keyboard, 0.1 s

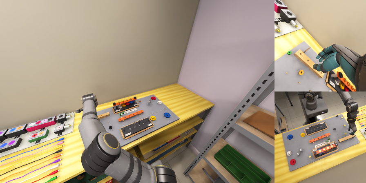R -322 508 488, 1 100 0, -44 0 90, 18, tips 13 24 105, 20 55 105, 5 54 105. Base. Camera 625, 0 55 83, 100 0 0

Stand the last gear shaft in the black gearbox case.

> a14 f1 w4
